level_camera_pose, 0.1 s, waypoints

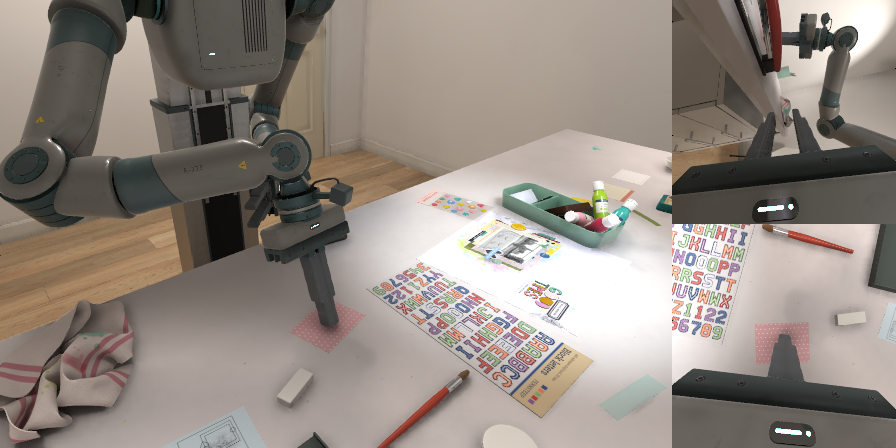R -4 449 517, 25 94 -24, -71 0 -70, 0. L -174 434 830, -11 -1 -99, -6 -100 2, 32. Camera 465, 1 48 88, 100 -2 0
R499612379525594476429500430000 L457609457489499401494400502032

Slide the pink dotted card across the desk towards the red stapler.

R490614387521595479429500430000 L455610457489499401493400502032
